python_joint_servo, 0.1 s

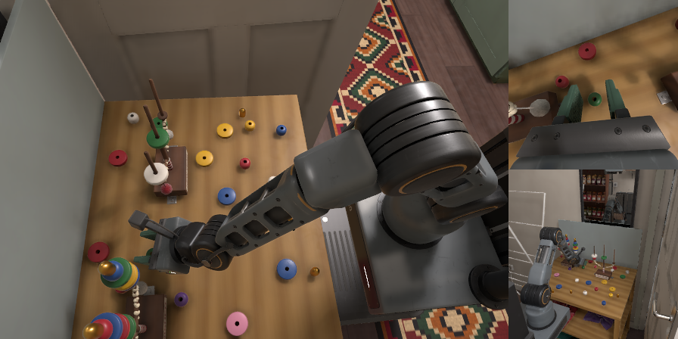R joints -8 38 108 -137 21 -29, 641 33 62, 77 -14 -62, -18 -98 0, 39. Torso joints 429. Base. Camera 478 187 716, -9 -43 -90, -99 9 6
arm.servo_j([-0.137, 0.655, 1.886, -2.390, 0.369, -0.513])
arm.gripper.move(0.039)
torso.move(0.429)
base.move(0.000, 0.000, 0.000)

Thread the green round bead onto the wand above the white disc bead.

arm.servo_j([-0.140, 0.695, 1.862, -2.439, 0.385, -0.462])
